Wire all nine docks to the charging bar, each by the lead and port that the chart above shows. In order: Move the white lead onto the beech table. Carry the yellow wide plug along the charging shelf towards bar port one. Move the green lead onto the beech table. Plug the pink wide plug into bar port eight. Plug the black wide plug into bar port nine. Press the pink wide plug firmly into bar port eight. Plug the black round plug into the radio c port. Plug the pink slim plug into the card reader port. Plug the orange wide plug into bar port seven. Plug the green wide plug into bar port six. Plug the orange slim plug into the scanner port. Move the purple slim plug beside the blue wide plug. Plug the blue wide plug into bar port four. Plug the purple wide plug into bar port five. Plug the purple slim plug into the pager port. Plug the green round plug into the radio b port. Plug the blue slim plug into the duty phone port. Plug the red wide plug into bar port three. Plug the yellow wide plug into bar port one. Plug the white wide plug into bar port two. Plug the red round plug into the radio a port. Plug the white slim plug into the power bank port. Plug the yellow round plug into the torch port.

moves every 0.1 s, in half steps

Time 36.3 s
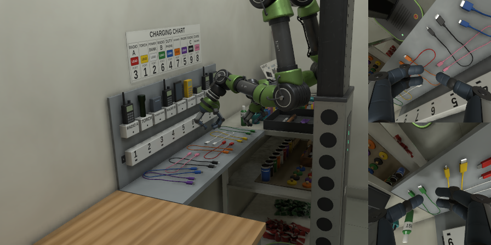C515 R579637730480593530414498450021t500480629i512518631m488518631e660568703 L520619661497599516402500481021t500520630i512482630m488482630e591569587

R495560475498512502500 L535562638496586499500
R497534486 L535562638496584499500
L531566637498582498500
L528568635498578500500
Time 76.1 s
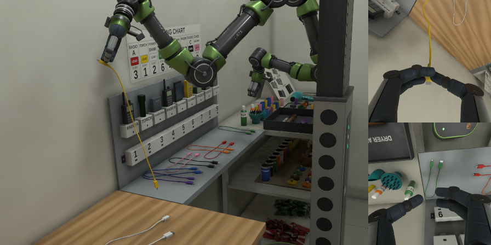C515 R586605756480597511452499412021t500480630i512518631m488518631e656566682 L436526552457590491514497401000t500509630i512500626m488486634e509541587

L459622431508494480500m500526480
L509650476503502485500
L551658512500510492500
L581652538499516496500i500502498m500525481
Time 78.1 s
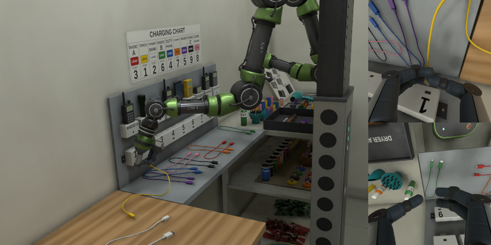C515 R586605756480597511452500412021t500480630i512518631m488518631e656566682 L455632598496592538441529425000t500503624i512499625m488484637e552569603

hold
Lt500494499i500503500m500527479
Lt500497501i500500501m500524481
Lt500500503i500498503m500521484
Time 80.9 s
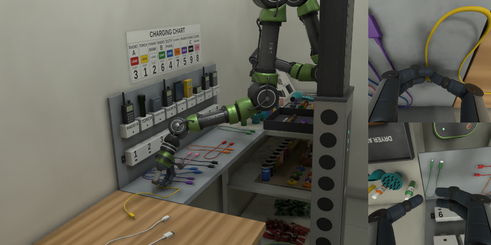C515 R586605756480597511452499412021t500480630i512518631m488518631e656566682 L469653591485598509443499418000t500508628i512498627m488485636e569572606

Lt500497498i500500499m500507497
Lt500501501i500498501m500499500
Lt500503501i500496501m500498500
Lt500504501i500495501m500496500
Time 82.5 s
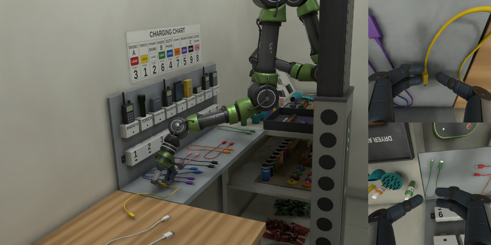C515 R586605756480597511452499412021t500480630i512518631m488518631e656566682 L469653591485599509443499418021t500519630i512482631m488481631e569572606

L502472500
L500468500
L500474500
hold
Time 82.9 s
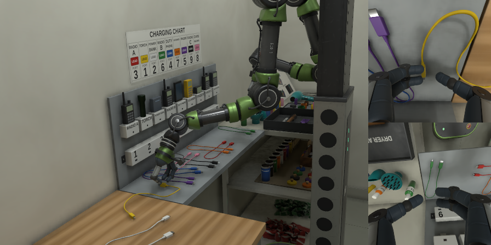C515 R586605756480597511452500412021t500480630i512518631m488518631e656566682 L469649591485599509443499418021t500519630i512482631m488481631e571572606

L502494500
hold
hold
L504504507504500501500
L503508516506500501500
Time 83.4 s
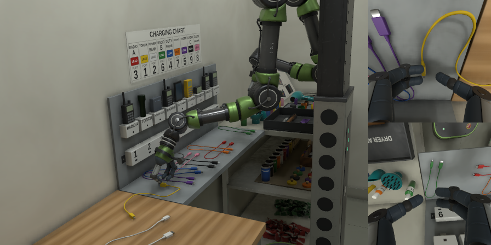C515 R586605756480597511452499412021t500480630i512518631m488518631e656566682 L469648591485598509443499418021t500519630i512482631m488481631e571572606

L504512522508500500500
L504514522508500500500
L503520514506500501500
L504524507
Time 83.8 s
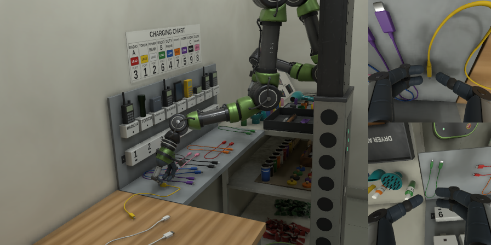C515 R586605756480597511452499412021t500480630i512518631m488518631e656566682 L469651595485598514443503418021t500519630i512482631m488481631e571572606

L504520507
L508514509
L509506512
L511502512
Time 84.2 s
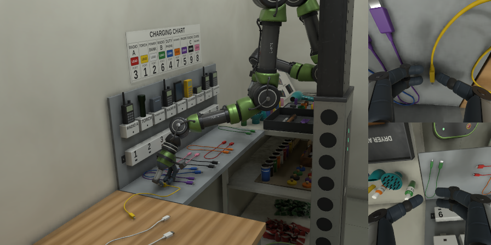C515 R586605756480597511452500412021t500480630i512518631m488518631e656566682 L470654596485598514443503418021t500519630i512482631m488481631e571572606

L509498512
L508496511
L506492507
L505488503
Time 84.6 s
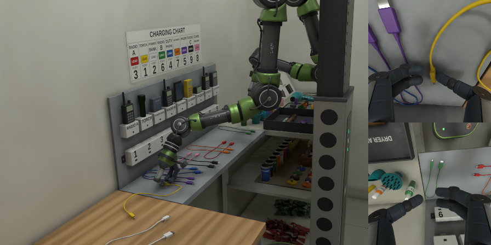C515 R586605756480597511452499412021t500480630i512518631m488518631e656566682 L471654598485598514443503418021t500519630i512482631m488481631e572572606

L502480502
L504474499
L502478500
hold
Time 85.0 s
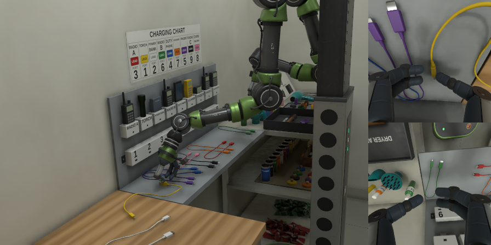C515 R586605756480597511452500412021t500480630i512518631m488518631e656566682 L471650598485598514443503418021t500519630i512482631m488481631e573573606

hold
hold
L512476500
L527450501
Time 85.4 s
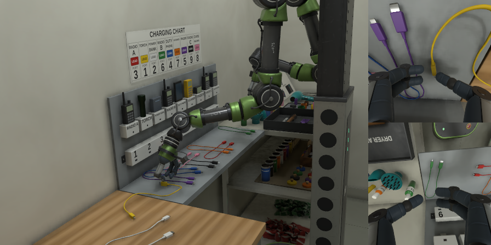C515 R586605756480597511452500412021t500480630i512518631m488518631e656566682 L472648598485598514443503418021t500519630i512482631m488481631e574573606

L549420508500498502500
L568400521500496502500
L587386535498494502500
L598378547498492502500
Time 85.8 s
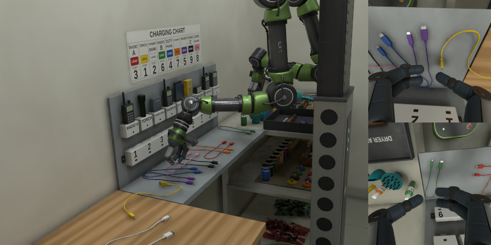C515 R586605756480597511452500412021t500480630i512518631m488518631e656566682 L483631602483598513446502416021t500519630i512482631m488481631e586572606

L604378556498490502500
L604382558500490502500
L595396554500492502500
L581412546500494500500
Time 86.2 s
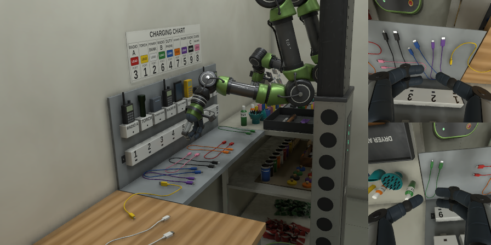C515 R586605756480597511452499412021t500480630i512518631m488518631e656566682 L500611611480597511450500413021t500519630i512482631m488481631e602569601

L563434538
L545452527
L526472517500498500500
L512488508
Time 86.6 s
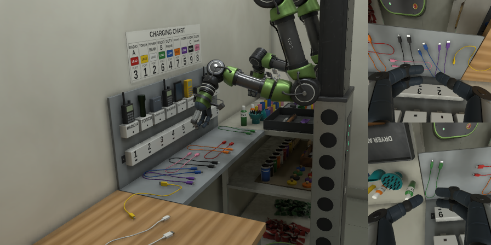C515 R586605756480597511452499412021t500480630i512518631m488518631e656566682 L507604616480597511451500413021t500519630i512482631m488481631e606567595

hold
hold
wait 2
B502496500
B506484500
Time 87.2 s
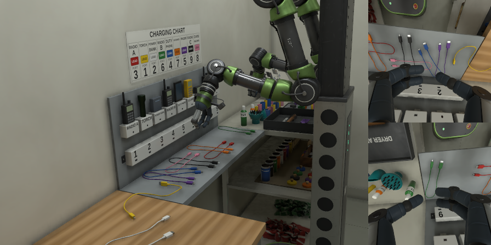C515 R586605756480597511452500412021t500480630i512518631m488518631e656566683 L508604616480597511452500412021t500519630i512482631m488481631e606567595

B510471500
B513464500
B512468500
B507480500
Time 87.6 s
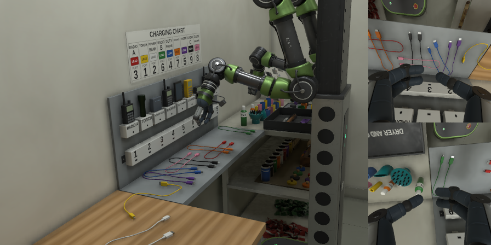C515 R588605768480597511452500412021t500480630i512518631m488518631e658567696 L510603628480597511452500412021t500519630i512482631m488481631e608567608

hold
hold
hold
L500500490502500500500
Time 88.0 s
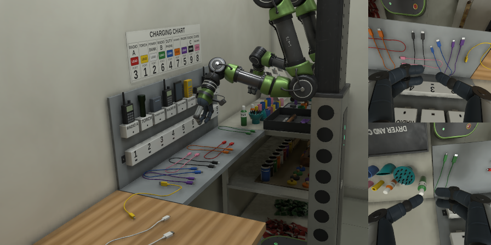C515 R589605771480597511452500412021t500480630i512518631m488518631e659566698 L510604630480597511452500412021t500519630i512482631m488481631e609567611

hold
hold
L502498512
hold
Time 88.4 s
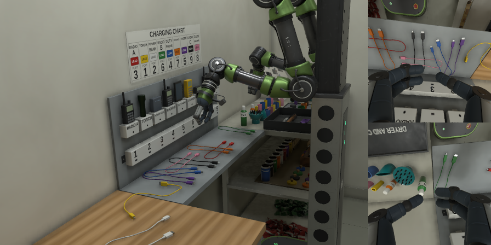C515 R589606772480597510452499413021t500480630i512518631m488518631e658567698 L510603632480597511452500412021t500519630i512482631m488481631e608567610

hold
hold
hold
hold
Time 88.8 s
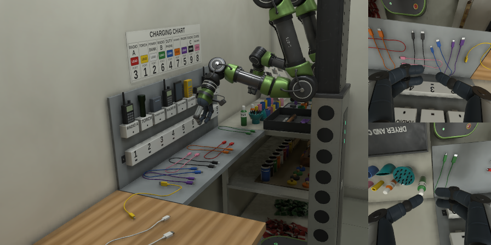C515 R589605771480597511452500412021t500480630i512518631m488518631e658566698 L510604631480597511452500412021t500519630i512482631m488481631e608567610

L513506524500494500500
L526512548500486500500
L545522577502470500500
L554526593506456501500
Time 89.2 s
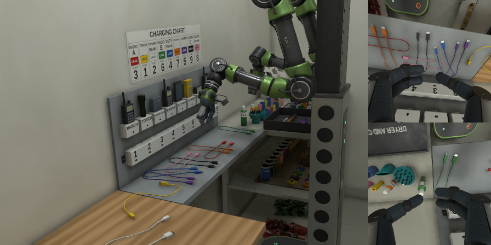C515 R589606772480597511452499412021t500480630i512518631m488518631e658566698 L513605636479597510456500410021t500519630i512482631m488481631e606567606

L565532605522448506500
L568534608537448509500
L570536608549446508500
L569534604556444505500
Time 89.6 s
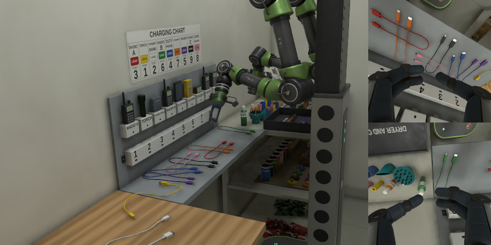C515 R589605772480597511452500412021t500480630i512518631m488518631e658566698 L524611656470594518487515402021t500519630i512482631m488481631e598567598

L565532599557436498500
L562532593556430492500
L558530592548424484500
L556530591543420479500
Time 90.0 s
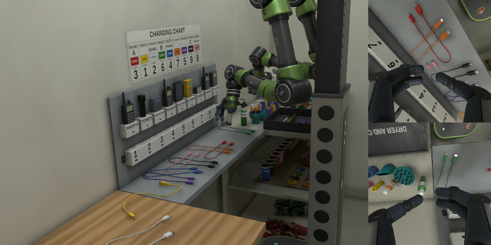C515 R589605771480597511452499412021t500480630i512518631m488518631e658566698 L535616673461586533525544414021t500519630i512482631m488481631e593567595

L554528591533416473500
L551528589526414468500
L552526591515414462500
L550526592506414458500
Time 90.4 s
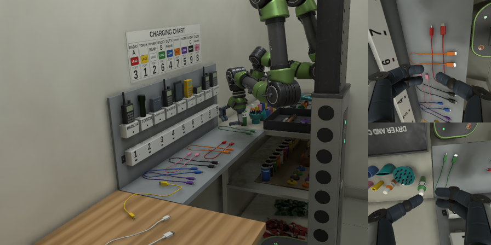C515 R589605772480597511452500412021t500480630i512518631m488518631e658566698 L542621686459587528564550441021t500519630i512482631m488481631e586571604

L551526596495416454500
L551528598484420452500
L553532605471428449500
L556534613463434449500
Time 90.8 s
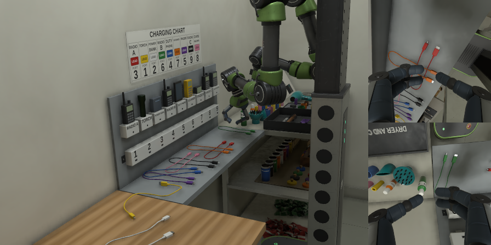C515 R589605772480597511452500412021t500480630i512518631m488518631e658566698 L553627704476597502596524483021t500519630i512482631m488481631e578573625

L563538624464434452500
L568544631470430463500
L573550634483422475500
L574556632495420487500
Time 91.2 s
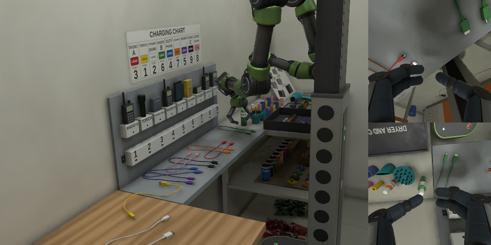C515 R589606772480597511452499412021t500480630i512518631m488518631e659566698 L564635725503598479598502520021t500519630i512482631m488481631e570567651

L569556614501428496500
L556556594504446499500
L538550566504466499500
L521542543
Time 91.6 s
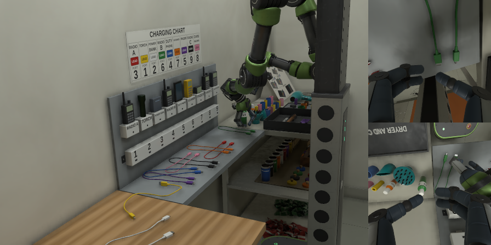C515 R589606772480597511452499412021t500480630i512518631m488518631e659566698 L574643741511597480586501551021t500519630i512482631m488481631e570562664

L508528521
L502512508504498501500
hold
hold
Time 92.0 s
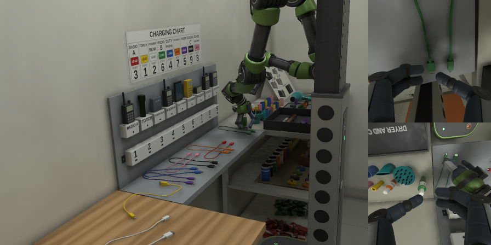C515 R589606772480597511452499412021t500480630i512518631m488518631e658566698 L576648745512598482584500555021t500519630i512482631m488481631e570560667

hold
L502506498502494500500
L502514500502486500500
L504520499502480500500
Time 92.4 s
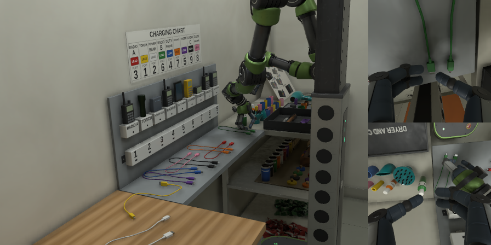C515 R589606772480597511452499412021t500480630i512518631m488518631e658566698 L576649745513598483582499557021t500519630i512482631m488481631e570561667

L504520499502480500500
L504524497
L502526498
L500528498
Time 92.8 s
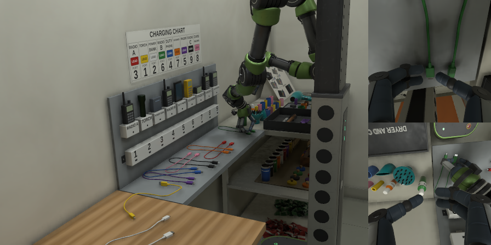C515 R589606772480597511452499412021t500480630i512518631m488518631e659566698 L577653745514598485577499564021t500519630i512482631m488481631e570561667

L500524498
hold
Li500499501
L501508496t500501501
